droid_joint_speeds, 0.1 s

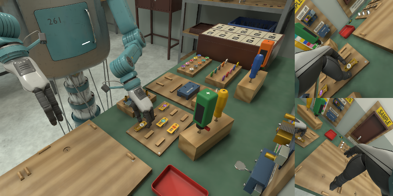R joints 29 36 -27 135 25 -103 43, 423 -209 1005, 0 0 -100, 100 0 0, 96, tips 15 -12 123, 21 106 124, 4 106 125. L joints 31 8 -50 88 -7 -74 55, 503 49 825, 5 0 -100, -100 -5 -5, 18, tips 15 -24 124, 15 -69 126, 7 -44 75. Torso joints 364. Base. Camera 884 -252 1317, -60 51 -61, 67 75 -3

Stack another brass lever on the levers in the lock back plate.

[0.00, 0.00, 0.00, 0.00, 0.00, 0.00, 0.00, 0.00, 0.000, 0.000, 0.000, 0.000, 0.000, 0.000, 0.000, 0.000, 0.000, 0.00, 0.00, 0.00, 0.00, 0.00, 0.00, 0.00, 0.89, 0.000, -0.029, 0.000, 0.000, 0.020, 0.000, 0.000, 0.000, 0.000, 0.000, 0.000, 0.000, 0.00]
